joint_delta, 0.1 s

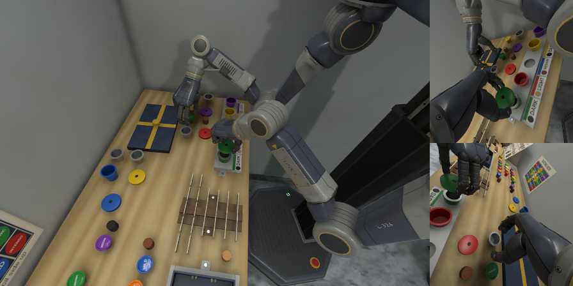R joints 17 30 14 86 33 -108 -73, 485 -281 94, 1 2 -100, 55 83 2, 54, tips 15 12 125, 24 81 126, 6 81 125, -10 40 66, -22 39 60. L joints -29 21 -19 100 10 -83 -3, 374 -130 102, 1 -1 -100, -57 82 -1, 50, tips 15 -14 124, 24 -79 125, 6 -79 125, -10 -42 57, -22 -41 52. Torso joints 565. Base. Camera 484 261 595, -11 -63 -77, -99 13 4

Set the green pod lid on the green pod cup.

R494535479430505501450499t500500500i500500500m500500500r500500500l500500500 L500500500500500500500485t500492499i500504500m500503499r500500500l501501501 B500500500
